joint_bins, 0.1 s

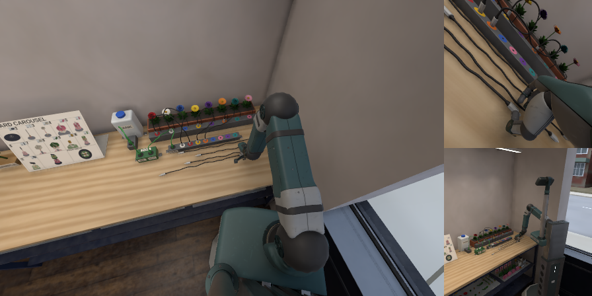R joints -16 61 113 -31 -8, 540 148 14, 3 -8 -100, 92 39 0, 11, tips 18 29 106, 17 66 107, 6 44 74. Torso joints 775. Base. Head 10 57. Camera 9 185 893, 53 9 -84, 17 -99 0

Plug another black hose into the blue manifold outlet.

128 130 126 127 128 14 128 132 128 129 124 128 128 128 128 128 128 128 128 128 128
